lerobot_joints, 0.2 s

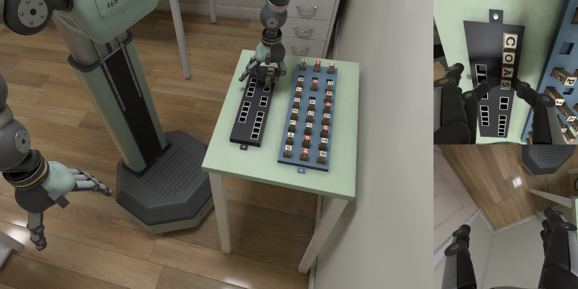R joints -7 126 -6 120 -59 23 37, 391 -467 233, 0 0 -100, 0 100 0, 126, tips 0 -75 145, 23 74 147, 0 74 147, -23 74 147. L joints 94 51 -119 120 -66 -10 -3, 415 252 37, -1 0 -100, 93 36 -1, 16, tips 0 18 145, 23 -79 145, 0 -16 146, -23 -88 140. Torso joints 761. Base. Camera 811 -484 803, -40 44 -81, 80 59 -7
{"right_j1.pos": -7.1, "right_j2.pos": 125.8, "right_j3.pos": -5.7, "right_j4.pos": 120.3, "right_j5.pos": -59.2, "right_j6.pos": 23.5, "right_j7.pos": 37.3, "right_grip.pos": 100, "right_thumb_x.pos": 0.0, "right_thumb_y.pos": -75.3, "right_thumb_z.pos": 145.1, "right_index_x.pos": 23.0, "right_index_y.pos": 73.6, "right_index_z.pos": 146.7, "right_middle_x.pos": 0.0, "right_middle_y.pos": 73.6, "right_middle_z.pos": 146.7, "right_ring_x.pos": -23.0, "right_ring_y.pos": 73.6, "right_ring_z.pos": 146.7, "left_j1.pos": 94.5, "left_j2.pos": 51.0, "left_j3.pos": -119.2, "left_j4.pos": 119.7, "left_j5.pos": -65.9, "left_j6.pos": -9.7, "left_j7.pos": -3.2, "left_grip.pos": 13, "left_thumb_x.pos": 0.0, "left_thumb_y.pos": 18.1, "left_thumb_z.pos": 144.8, "left_index_x.pos": 23.0, "left_index_y.pos": -78.7, "left_index_z.pos": 144.6, "left_middle_x.pos": 0.0, "left_middle_y.pos": -15.8, "left_middle_z.pos": 146.4, "left_ring_x.pos": -23.0, "left_ring_y.pos": -88.2, "left_ring_z.pos": 140.3, "t1.pos": 761.1, "forward.pos": 0.0, "left.pos": 0.0, "turn_left.pos": 0.0}

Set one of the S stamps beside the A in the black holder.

{"right_j1.pos": -7.1, "right_j2.pos": 125.8, "right_j3.pos": -5.8, "right_j4.pos": 120.4, "right_j5.pos": -59.2, "right_j6.pos": 23.5, "right_j7.pos": 37.3, "right_grip.pos": 100, "right_thumb_x.pos": 0.0, "right_thumb_y.pos": -75.3, "right_thumb_z.pos": 145.1, "right_index_x.pos": 23.0, "right_index_y.pos": 73.6, "right_index_z.pos": 146.8, "right_middle_x.pos": 0.0, "right_middle_y.pos": 73.6, "right_middle_z.pos": 146.8, "right_ring_x.pos": -23.0, "right_ring_y.pos": 73.6, "right_ring_z.pos": 146.8, "left_j1.pos": 94.6, "left_j2.pos": 51.1, "left_j3.pos": -119.1, "left_j4.pos": 119.9, "left_j5.pos": -66.1, "left_j6.pos": -9.6, "left_j7.pos": -3.1, "left_grip.pos": 22, "left_thumb_x.pos": 0.0, "left_thumb_y.pos": 25.7, "left_thumb_z.pos": 144.8, "left_index_x.pos": 23.0, "left_index_y.pos": -85.7, "left_index_z.pos": 141.1, "left_middle_x.pos": 0.0, "left_middle_y.pos": -22.7, "left_middle_z.pos": 146.4, "left_ring_x.pos": -23.0, "left_ring_y.pos": -92.0, "left_ring_z.pos": 138.1, "t1.pos": 761.1, "forward.pos": 0.0, "left.pos": 0.0, "turn_left.pos": 0.0}
